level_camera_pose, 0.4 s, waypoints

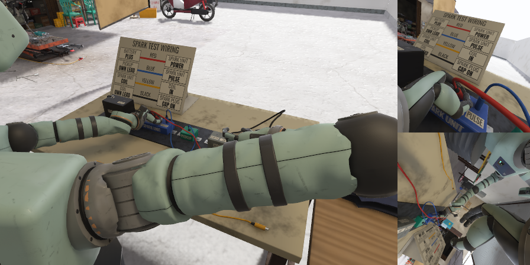R 110 391 571, -28 26 92, -96 0 -29, 36, tips 12 15 104, 18 64 105, 3 64 105. L -143 530 853, 83 48 28, 33 -1 -94, 0, tips 18 -35 90, 16 -42 90, 5 -38 53. Base. Camera 572, 1 57 82, 100 -1 0
R528598393472526592404500471036t500500500i500500500m500500500 L464632463583548528533499406000t500500500i500500500m500500500 B500500500

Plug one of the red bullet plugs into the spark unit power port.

R527598393472526592404500471036t499499500 L464632464583548529533499406015t496515502i498483501m500502508
